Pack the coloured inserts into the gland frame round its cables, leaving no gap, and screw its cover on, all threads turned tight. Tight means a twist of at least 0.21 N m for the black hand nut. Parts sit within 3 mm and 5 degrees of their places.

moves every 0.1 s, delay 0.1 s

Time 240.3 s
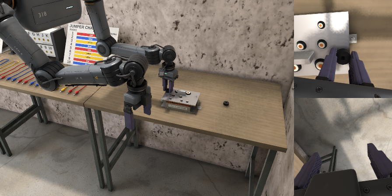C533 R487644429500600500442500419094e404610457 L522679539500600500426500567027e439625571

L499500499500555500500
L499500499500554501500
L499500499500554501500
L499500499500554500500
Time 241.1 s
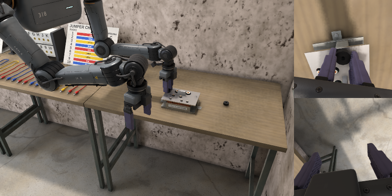C533 R487644429500600500442500419094e404610457 L522679539500600500573500569029e436625567

hold
hold
hold
L500500499500511500500
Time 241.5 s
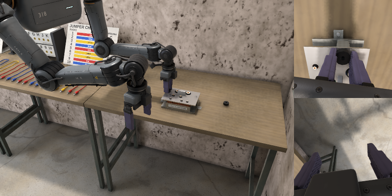C533 R487644429500600500442500419094e404610457 L522679539501600500550500587027e436625568

L500500499500524500500
L500500500500500500500
hold
hold
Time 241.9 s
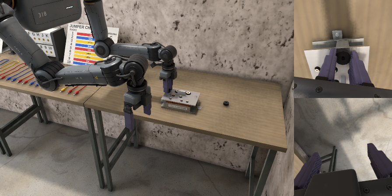C533 R487644429500600500442500419094e404610457 L522679539501600500557500582027e436625568

hold
hold
L499500500500498500515
hold
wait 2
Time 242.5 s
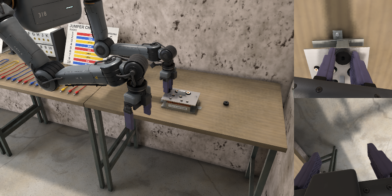C533 R487644429500600500442500419094e404610457 L522679539501600500556500583038e436625568

hold
L501492500
L501480500
L500480500
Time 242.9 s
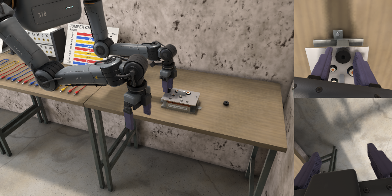C533 R487644429500600500442500419094e404610457 L522676539501600500555500583042e436625568

L500491500
hold
hold
hold
B500501496
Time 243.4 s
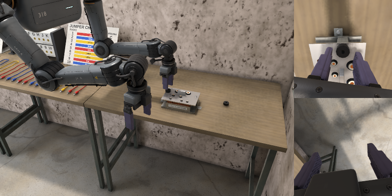C533 R487644429500600500442500419094e404610457 L522672539501600500555500583042e436625567

B501504485
B503509470
B505513456
B506516445
